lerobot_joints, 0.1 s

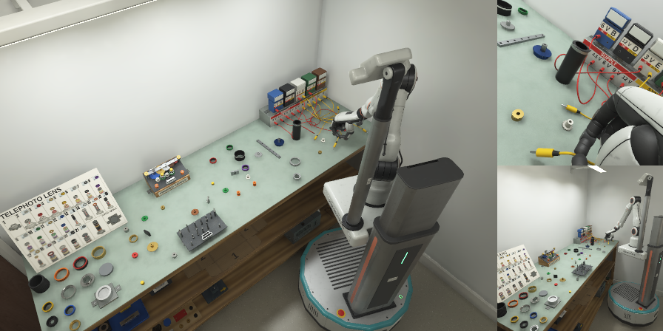R joints 25 14 132 57 44 -126, 503 -43 870, -3 10 -100, 83 56 3, 0, tips 25 56 154, 27 73 157, 10 65 89, -15 61 79, -31 59 72. Torso joints 515. Base. Camera -741 688 2110, 69 -11 -72, -23 -97 -7
{"j1.pos": 24.5, "j2.pos": 13.6, "j3.pos": 131.8, "j4.pos": 57.1, "j5.pos": 44.3, "j6.pos": -126.0, "grip.pos": 0, "thumb_x.pos": 25.0, "thumb_y.pos": 56.3, "thumb_z.pos": 154.4, "index_x.pos": 26.7, "index_y.pos": 72.7, "index_z.pos": 156.5, "middle_x.pos": 9.6, "middle_y.pos": 64.6, "middle_z.pos": 88.6, "ring_x.pos": -14.7, "ring_y.pos": 61.0, "ring_z.pos": 79.4, "little_x.pos": -31.2, "little_y.pos": 59.3, "little_z.pos": 72.0, "t1.pos": 514.5, "forward.pos": 0.0, "left.pos": 0.0, "turn_left.pos": 0.0}

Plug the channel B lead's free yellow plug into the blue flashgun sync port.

{"j1.pos": 26.2, "j2.pos": 16.2, "j3.pos": 131.7, "j4.pos": 55.5, "j5.pos": 45.3, "j6.pos": -127.2, "grip.pos": 0, "thumb_x.pos": 26.0, "thumb_y.pos": 66.3, "thumb_z.pos": 149.4, "index_x.pos": 28.7, "index_y.pos": 62.7, "index_z.pos": 150.5, "middle_x.pos": 9.6, "middle_y.pos": 64.6, "middle_z.pos": 88.6, "ring_x.pos": -15.0, "ring_y.pos": 61.5, "ring_z.pos": 79.0, "little_x.pos": -30.5, "little_y.pos": 59.3, "little_z.pos": 72.0, "t1.pos": 514.5, "forward.pos": 0.0, "left.pos": 0.1, "turn_left.pos": 0.0}
